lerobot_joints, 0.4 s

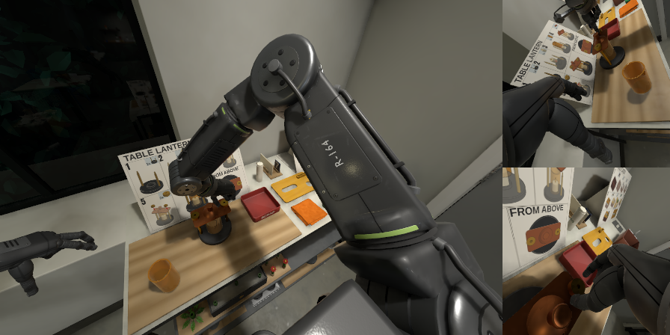R joints 125 6 -143 104 103 -74 153, 487 -136 148, 0 0 -100, 24 -97 0, 20, tips 13 17 105, 13 62 105, 5 37 62, -8 34 56, -18 33 50. L joints 119 76 -120 121 107 -50 -20, 439 236 206, 0 0 -100, -53 85 0, 81, tips 13 11 103, 20 -89 104, 5 -90 105, -9 -34 55, -18 -33 50. Torso joints 771. Base. Camera 128 -40 591, 67 -37 -64, -49 -87 0
{"right_j1.pos": 124.9, "right_j2.pos": 5.9, "right_j3.pos": -142.7, "right_j4.pos": 103.6, "right_j5.pos": 103.2, "right_j6.pos": -74.3, "right_j7.pos": 153.0, "right_grip.pos": 24, "right_thumb_x.pos": 12.6, "right_thumb_y.pos": 17.0, "right_thumb_z.pos": 105.0, "right_index_x.pos": 13.1, "right_index_y.pos": 61.7, "right_index_z.pos": 105.5, "right_middle_x.pos": 5.3, "right_middle_y.pos": 36.5, "right_middle_z.pos": 62.4, "right_ring_x.pos": -8.2, "right_ring_y.pos": 33.6, "right_ring_z.pos": 55.7, "right_little_x.pos": -17.9, "right_little_y.pos": 32.7, "right_little_z.pos": 50.1, "left_j1.pos": 119.1, "left_j2.pos": 75.7, "left_j3.pos": -120.1, "left_j4.pos": 121.0, "left_j5.pos": 106.8, "left_j6.pos": -49.5, "left_j7.pos": -19.8, "left_grip.pos": 100, "left_thumb_x.pos": 12.7, "left_thumb_y.pos": 10.6, "left_thumb_z.pos": 103.2, "left_index_x.pos": 19.9, "left_index_y.pos": -88.9, "left_index_z.pos": 104.3, "left_middle_x.pos": 5.3, "left_middle_y.pos": -89.5, "left_middle_z.pos": 105.2, "left_ring_x.pos": -8.6, "left_ring_y.pos": -33.6, "left_ring_z.pos": 55.4, "left_little_x.pos": -18.2, "left_little_y.pos": -33.0, "left_little_z.pos": 50.4, "t1.pos": 770.7, "forward.pos": 0.0, "left.pos": 0.0, "turn_left.pos": 0.0}

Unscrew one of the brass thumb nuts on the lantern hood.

{"right_j1.pos": 123.5, "right_j2.pos": 5.5, "right_j3.pos": -143.2, "right_j4.pos": 103.3, "right_j5.pos": 102.2, "right_j6.pos": -73.5, "right_j7.pos": 154.0, "right_grip.pos": 24, "right_thumb_x.pos": 12.7, "right_thumb_y.pos": 16.8, "right_thumb_z.pos": 105.0, "right_index_x.pos": 13.0, "right_index_y.pos": 61.9, "right_index_z.pos": 105.5, "right_middle_x.pos": 4.6, "right_middle_y.pos": 36.5, "right_middle_z.pos": 62.5, "right_ring_x.pos": -8.5, "right_ring_y.pos": 33.9, "right_ring_z.pos": 55.3, "right_little_x.pos": -17.3, "right_little_y.pos": 32.7, "right_little_z.pos": 50.1, "left_j1.pos": 119.2, "left_j2.pos": 75.7, "left_j3.pos": -120.1, "left_j4.pos": 121.1, "left_j5.pos": 106.7, "left_j6.pos": -49.5, "left_j7.pos": -19.7, "left_grip.pos": 100, "left_thumb_x.pos": 12.7, "left_thumb_y.pos": 10.3, "left_thumb_z.pos": 103.3, "left_index_x.pos": 19.9, "left_index_y.pos": -89.0, "left_index_z.pos": 104.3, "left_middle_x.pos": 4.8, "left_middle_y.pos": -89.6, "left_middle_z.pos": 105.2, "left_ring_x.pos": -8.7, "left_ring_y.pos": -34.0, "left_ring_z.pos": 55.4, "left_little_x.pos": -17.9, "left_little_y.pos": -33.0, "left_little_z.pos": 50.4, "t1.pos": 770.7, "forward.pos": -0.1, "left.pos": -0.1, "turn_left.pos": 0.0}
